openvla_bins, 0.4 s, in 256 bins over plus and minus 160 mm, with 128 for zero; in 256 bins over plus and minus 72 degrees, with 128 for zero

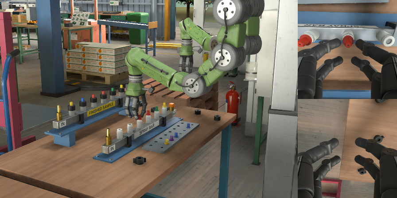R 209 -154 2268, 0 97 26, -35 24 -91, 28, tips 18 -22 147, 18 21 147, -18 21 147, -18 -21 147. L -57 70 1781, 0 97 25, -50 22 -84, 24, tips 18 21 147, 18 -19 147, -18 -16 146, -18 15 146. Base. Camera 633, 0 -97 -26

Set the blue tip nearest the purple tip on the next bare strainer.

128 128 128 128 128 128 56 128 128 128 128 128 128 128 128 128 128 128 128 128 124 127 128 128 128 58 128 127 128 128 128 128 128 128 128 128 129 128 128 128 128
